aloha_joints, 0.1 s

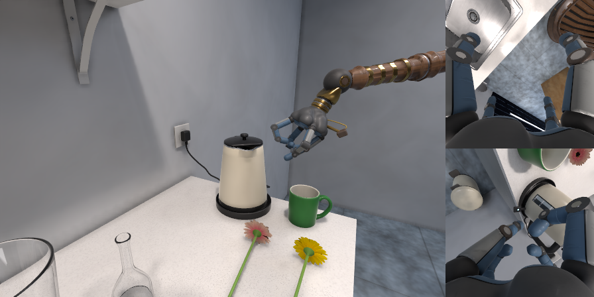R joints 81 79 -105 116 75 -50 13, 652 -347 144, 40 35 -85, 80 32 51, 15, tips 0 0 179, 34 0 132, 0 35 132, -34 0 132. L joints -9 104 83 117 -106 -90 -20, 420 618 394, 0 0 -100, 0 -100 0, 195, tips 0 110 179, 110 0 179, 0 -110 179, -110 0 179. Torso joints 487. Camera 470 365 392, 50 -81 -30, -85 -52 -2
[-0.150, 1.814, 1.444, 2.046, -1.842, -1.571, -0.341, 1.00, 0.000, 0.110, 0.179, 0.110, 0.000, 0.179, 0.000, -0.110, 0.179, -0.110, 0.000, 0.179, 1.409, 1.373, -1.833, 2.029, 1.305, -0.867, 0.226, 0.08, 0.000, 0.000, 0.179, 0.034, 0.000, 0.132, 0.000, 0.035, 0.132, -0.034, 0.000, 0.132, 0.487]

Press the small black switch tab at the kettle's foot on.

[-0.151, 1.812, 1.446, 2.045, -1.840, -1.570, -0.339, 1.00, 0.000, 0.110, 0.179, 0.110, 0.000, 0.179, 0.000, -0.110, 0.179, -0.110, 0.000, 0.179, 1.497, 1.424, -1.812, 2.121, 1.363, -0.886, 0.207, 0.08, 0.000, -0.001, 0.179, 0.034, 0.000, 0.133, 0.000, 0.035, 0.132, -0.034, 0.000, 0.133, 0.488]
